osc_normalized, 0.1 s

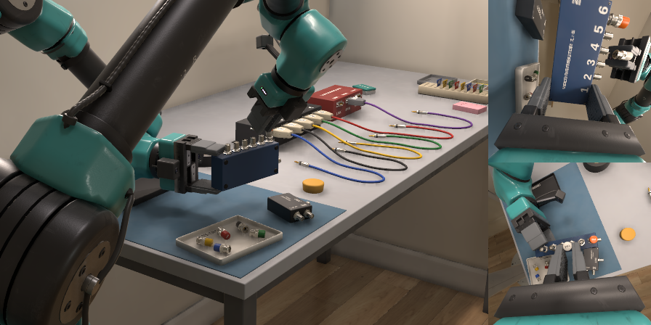R 743 -39 179, 15 59 -80, 95 -30 -4, 12. L 684 18 96, 9 -100 1, 0 1 100, 60. Camera -427 -697 563, 81 48 -33, 51 -86 1

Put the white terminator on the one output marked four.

[0.004, 0.003, -0.010, 0.000, 0.000, 0.000, 1.00, 0.000, 0.000, 0.000, 0.000, 0.000, 0.000, -0.05]
